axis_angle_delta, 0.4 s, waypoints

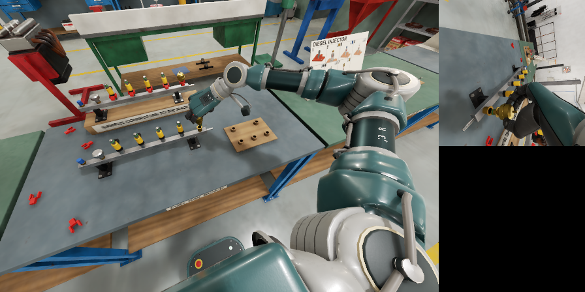R 560 -116 156, 53 14 -84, -27 96 0, 24, tips 15 26 124, 25 67 125, 5 65 124, -10 43 56, -22 42 51. Base. Camera 122 -32 552, 55 -22 -80, -37 -93 0

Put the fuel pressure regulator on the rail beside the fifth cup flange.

position: 0.0 0.0 -0.2; gripper: 0.9; thumb: 0.2 2.8 -1.0; index: -0.3 -1.5 -0.5; middle: 0.0 -1.3 -0.6; ring: 0.0 0.0 0.0; little: 0.0 0.0 0.0
base: 0.0 0.0 0.0
